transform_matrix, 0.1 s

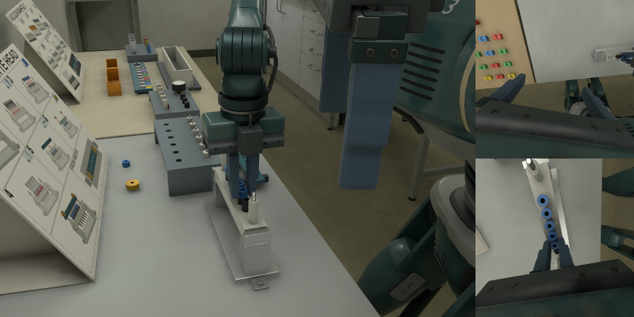R 360 55 112, 0 0 -100, -94 -34 0, 15. L 273 351 342, 0 0 -100, 0 -100 0, 110. Base. Camera 325 633 458, 7 -89 -46, -100 -7 0
right matrix: 0.343 -0.939 -0.002 0.360 -0.939 -0.343 0.000 0.055 -0.001 0.002 -1.000 0.112; gripper: 0.015
left matrix: 1.000 0.002 0.001 0.273 0.002 -1.000 0.000 0.351 0.001 0.000 -1.000 0.342; gripper: 0.110
base: 0.000 0.000 0.000

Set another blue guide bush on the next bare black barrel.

right matrix: 0.343 -0.939 -0.003 0.360 -0.939 -0.343 0.000 0.055 -0.001 0.002 -1.000 0.111; gripper: 0.028
left matrix: 1.000 0.002 0.001 0.273 0.002 -1.000 -0.001 0.351 0.001 0.001 -1.000 0.341
